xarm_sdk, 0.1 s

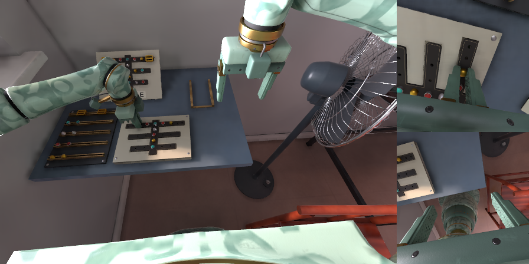R 421 -128 242, 0 0 -100, 0 -100 0, 90. L 523 191 27, 0 -2 -100, 100 0 0, 10. Base. Camera 147 -6 505, 55 -4 -83, -8 -100 0
right.set_servo_cartesian([421.0, -127.6, 242.4, 179.9, 0.1, 0.0])
right.set_gripper_position(694)
left.set_servo_cartesian([522.8, 190.6, 27.5, 179.8, 0.9, 90.1])
left.set_gripper_position(80)
base.move(0.0, 0.0, 0.0)

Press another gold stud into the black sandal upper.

right.set_servo_cartesian([421.1, -127.5, 242.3, 179.9, 0.1, 0.0])
left.set_servo_cartesian([523.0, 190.5, 14.2, 179.7, 0.9, 90.0])
left.set_gripper_position(3)
base.move(0.0, 0.2, 0.0)
